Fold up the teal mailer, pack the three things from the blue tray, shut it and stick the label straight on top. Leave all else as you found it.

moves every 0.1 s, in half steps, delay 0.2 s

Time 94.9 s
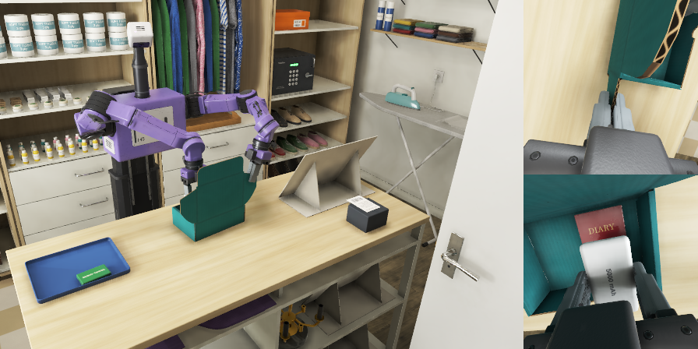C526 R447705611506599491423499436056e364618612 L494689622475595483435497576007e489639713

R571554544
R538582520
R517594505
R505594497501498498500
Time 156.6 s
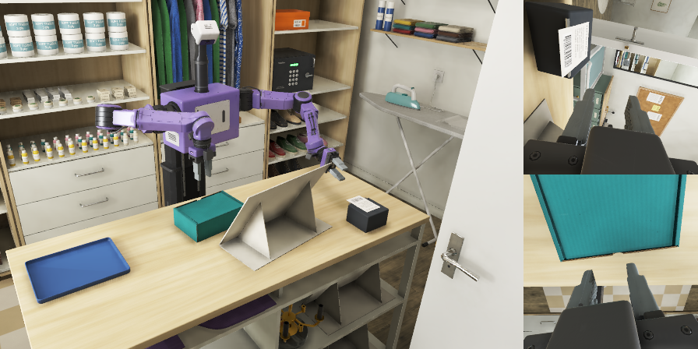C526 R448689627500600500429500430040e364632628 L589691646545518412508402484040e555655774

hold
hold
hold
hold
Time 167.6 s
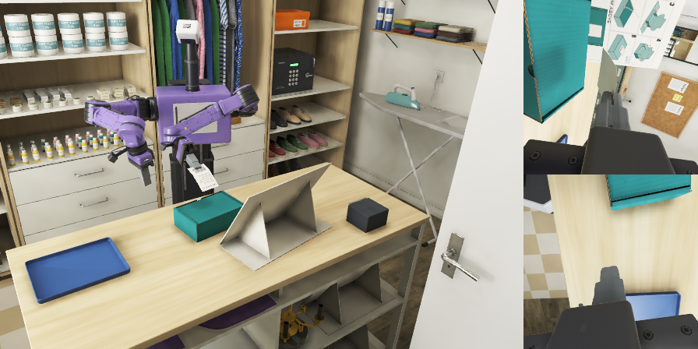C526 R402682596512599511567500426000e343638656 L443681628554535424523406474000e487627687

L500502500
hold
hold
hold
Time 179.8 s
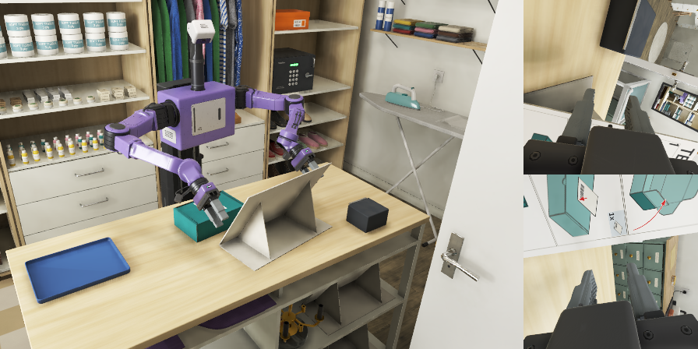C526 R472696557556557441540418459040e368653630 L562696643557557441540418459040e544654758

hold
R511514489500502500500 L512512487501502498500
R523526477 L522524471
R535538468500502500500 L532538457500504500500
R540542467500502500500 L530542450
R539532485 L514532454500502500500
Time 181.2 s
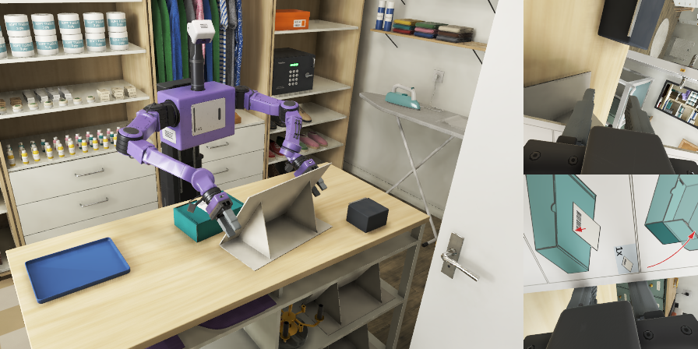C526 R483703554555557440539418458040e380655627 L565703631556557440539418458040e537659746

R505502505
R507502506 L495502497
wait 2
R507482506 L495482497
R507458506 L493458496
R507430506 L493428496
R504412507 L492412498
R504402509501500498500 L492402498e500456500
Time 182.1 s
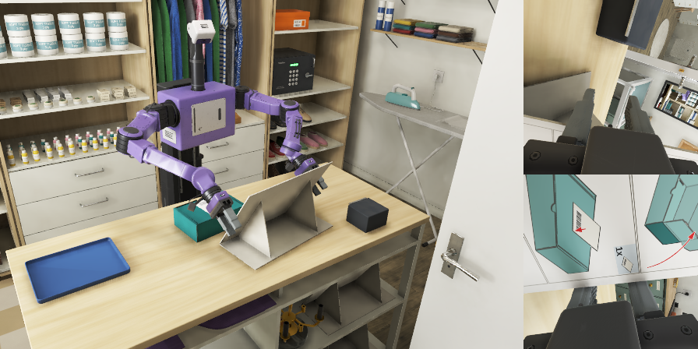C526 R483701554555558440539418458040e380654627 L565701630556557440539418458040e537658747

R508400510e493470504 L494402498
R514404518e501470502 L502406507500502500500
R524412533e503474503 L511412520
R539430558501502498500 L530430541500504500500
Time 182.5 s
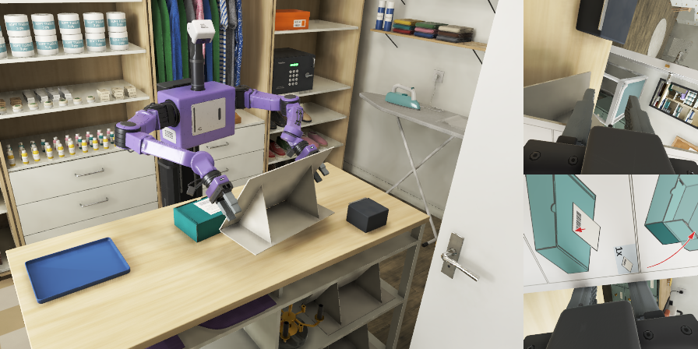C526 R483685555555558440539418458040e379649628 L565685631556557440539418458040e538651747

R551450580 L546452562
R563470597498502499500 L558474577500504500500
R569486605498502499500 L565490583499506502500
R571494608500504500500e546484500 L566498586
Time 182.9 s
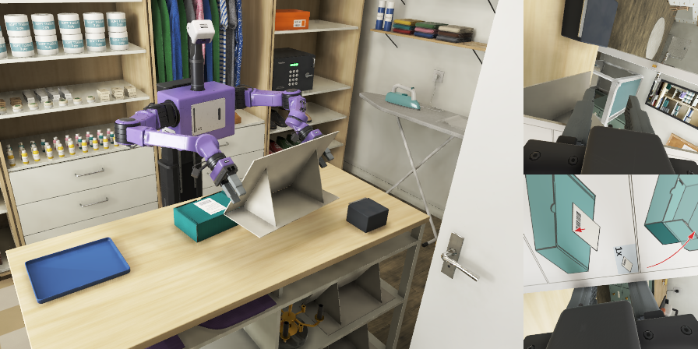C526 R487673562554558439538418457041e380645628 L570672637556557440538418457040e541646754

R568500609501504498500 L564500585500506500500
R568500609501504498500 L564500585500506500500
R568498609 L564500585
R568498611500502500500e568478508 L564500585500504500500
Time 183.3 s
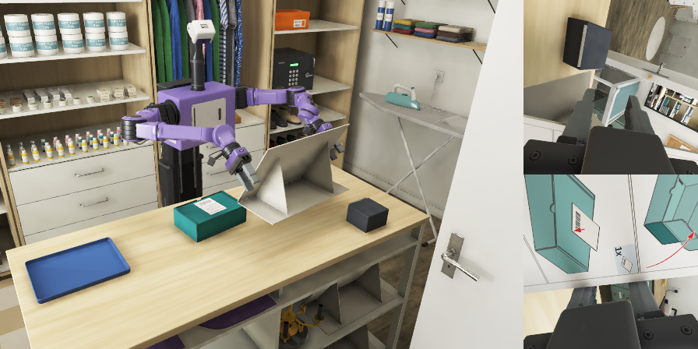C526 R498671579553558438538418456041e387642628 L583671652554557438537418457040e547646770

R568498611500504500500e572480511 L564500585500506500500
R568500611e581482515 L565500583
R568500609501504498500e581478521 L565500583500506500500
R568500609e584478526 L563500583500506500500
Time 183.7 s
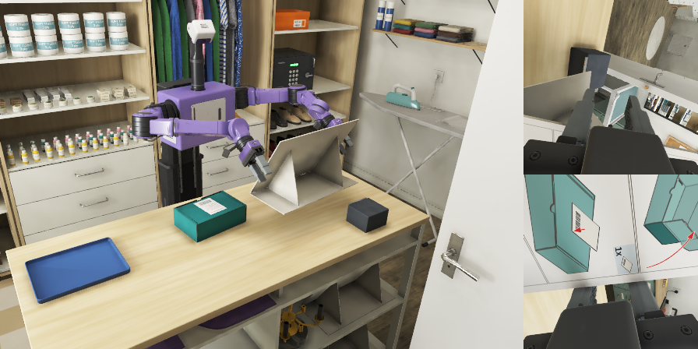C526 R509671596551558436537418455041e397639629 L596671668552557437536418456040e549648784

R568498609501504498500e587480531 L563500583
R568498609 L563500583500506500500
R568500611500504500500 L563500583
R566500611e590482551 L563500583500506500500
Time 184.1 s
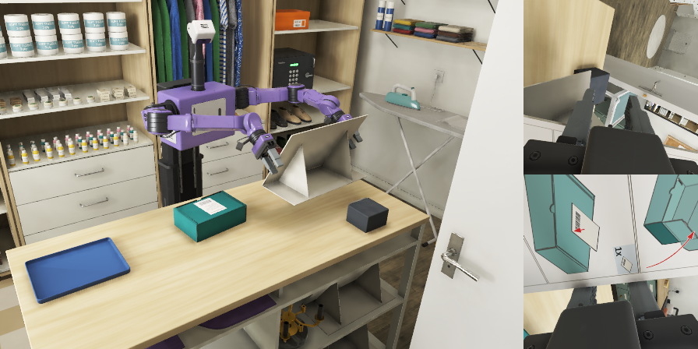C526 R520671614550558435535418454041e411637632 L608671683551557435535418455040e548650796

R566506609501504498500e588486556 L561504580500506500500
R560524601e581502553 L555524573
R552546586501502498500e574514549 L546546560500504500500
R537570564 L529570539
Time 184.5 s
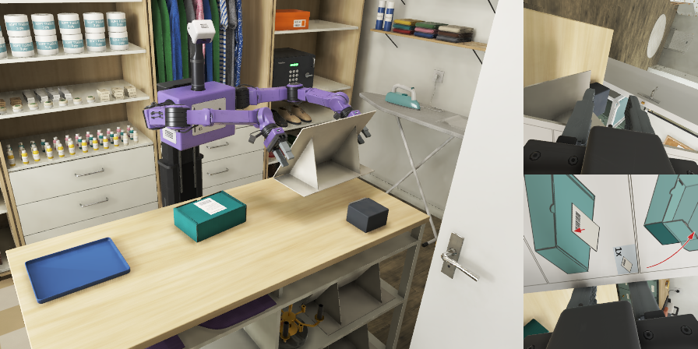C526 R531671631548558434534418453041e426634640 L621671699549557434534418454040e547651804

R523584537 L514582518
R511584521501500498500 L499582504502502501500
R505570512e517528507 L493570496
R504544509 L489546493
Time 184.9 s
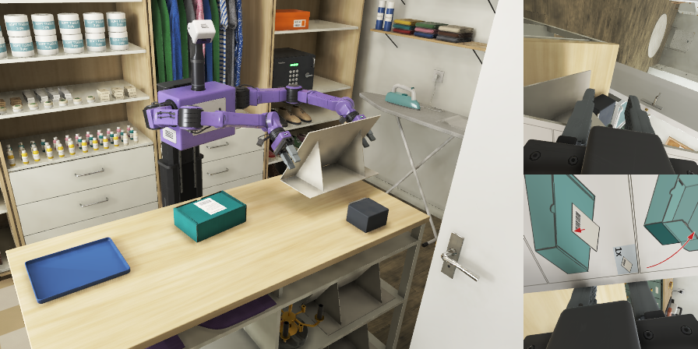C526 R538682642547558433534418453041e436638646 L629681708548557433533418454040e546654807

hold
hold
hold
hold
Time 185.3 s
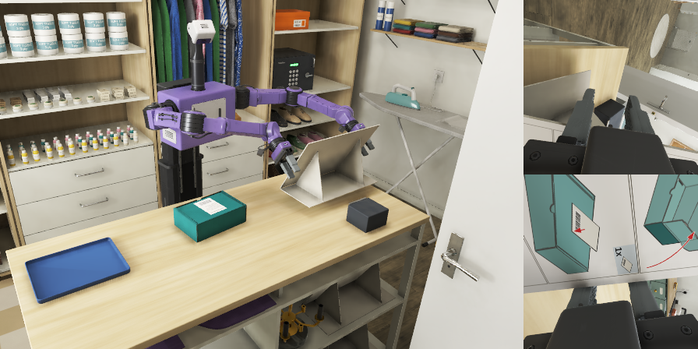C526 R538691643547558433534418453041e437642647 L629690709548557433533418453040e546657807

R504518507 L490520491
R504536507 L490538491
R504552507 L492556492
R504556507 L492558492
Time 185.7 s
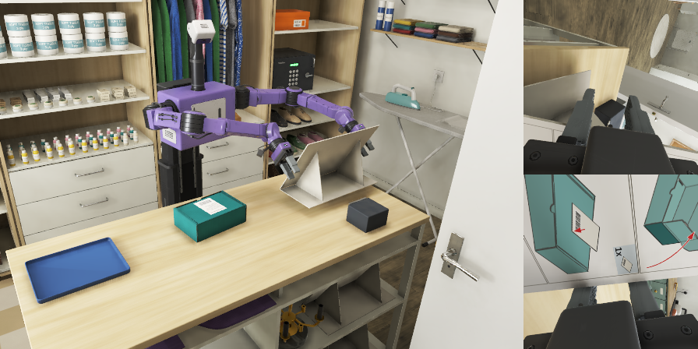C526 R538693643547558433534418453041e437642647 L629692709548557433533418453040e546657807

R504550507e509522504 L492550492
R504538507 L490538491
R504522507 L490524491
hold
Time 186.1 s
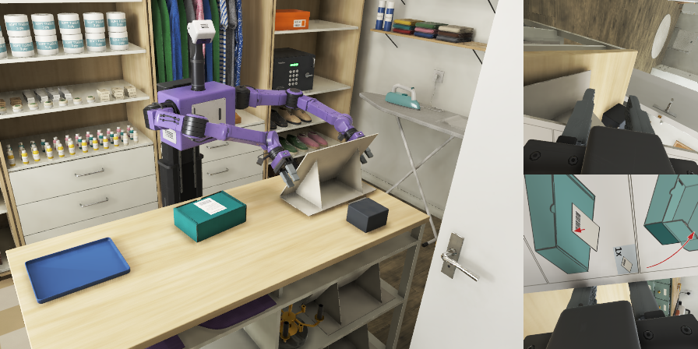C526 R538702643547558433533418453041e439646647 L629701709548557433533418453040e546659807

hold
hold
R490502497 L502502499
R478502490 L514500510
R464494488 L518492525
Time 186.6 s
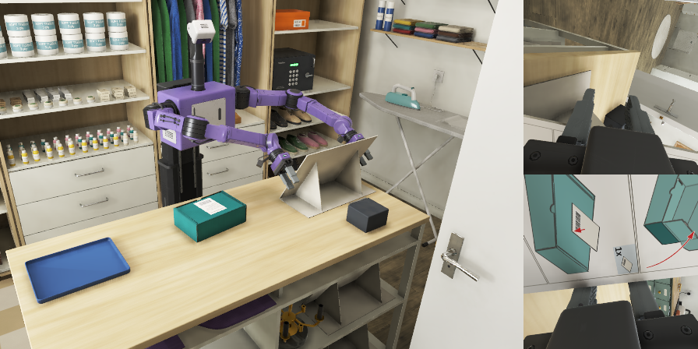C526 R538703643547557433533418453040e439648647 L629703709548557433533418454040e546660806

R455484498e465478474 L513480543
R446464525e466468479 L494462561
R437444550500500500540e469456486 L474444576500500500540
R434424569e474442495 L455426585
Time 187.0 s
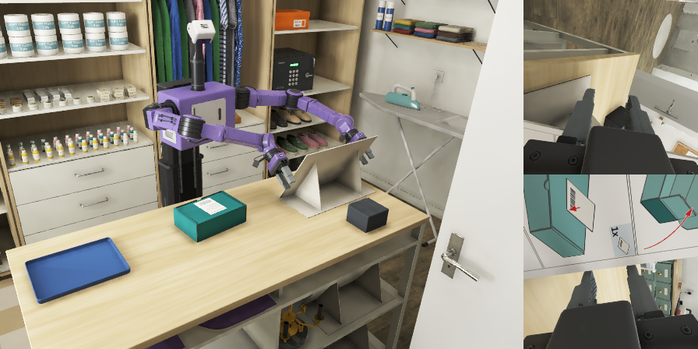C526 R533702642548558434533418453040e435645644 L632702712548557433533418453040e546660807

R433414580e480434505 L446416587
R437410581e484430512 L443412584
R443416576499502502500e487430519 L445416576
R455430562e491440520 L455430562
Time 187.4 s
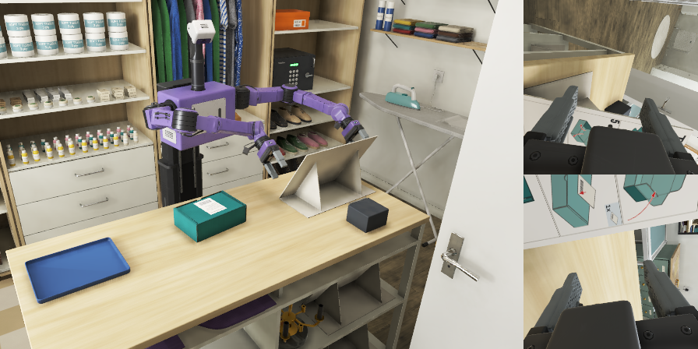C526 R522690652548557434533418453080e430637642 L626690726548557434533418453080e540656822

R467448547 L465450547
R481472526 L481472526
L491488510
R498500501
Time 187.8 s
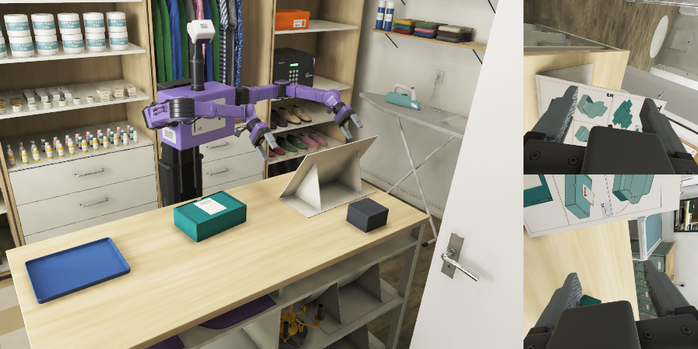C526 R514677664548557433533418453080e428627645 L617677738548557433533418453080e532655834

hold
hold
hold
R500502500
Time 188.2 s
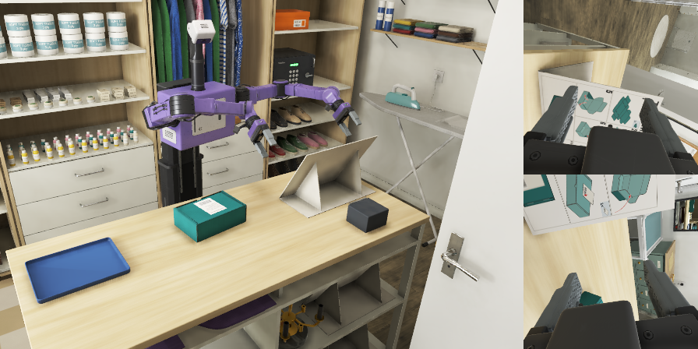C526 R513675665547558433533418453080e428625645 L616675739548557433533418453080e531655835

R500502500
L498502499
hold
hold
hold
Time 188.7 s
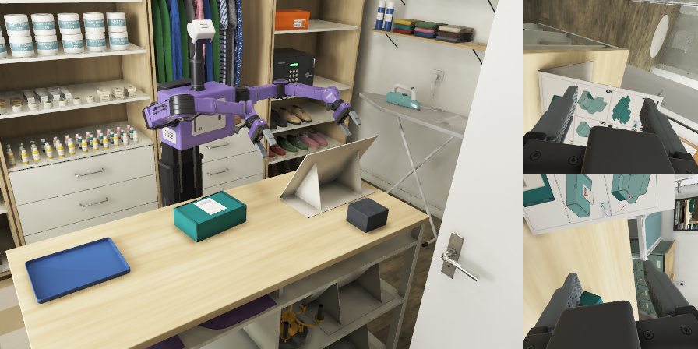C526 R513675665547558433533418453080e428625646 L616675739548557433533418453080e531655835

hold
hold
hold
hold
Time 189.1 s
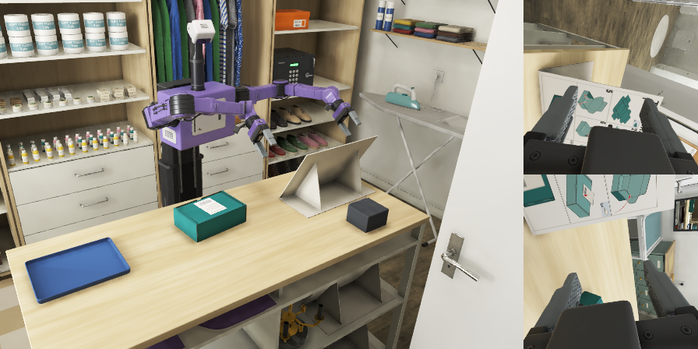C526 R513675666547558433533418453080e428625646 L616675740548557433533418453080e530655835

hold
hold
hold
hold
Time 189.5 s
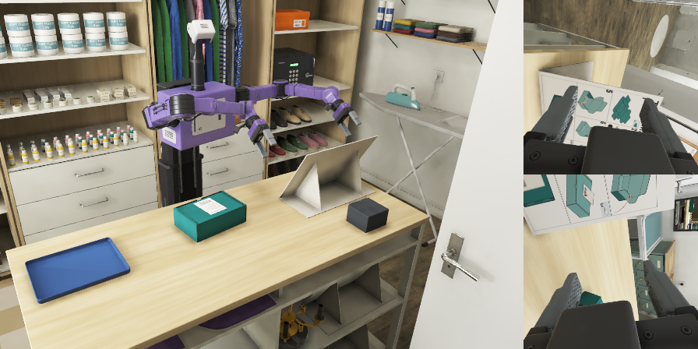C526 R513675666547558433533418453080e428625646 L616675740548557433533418453080e530655835

done
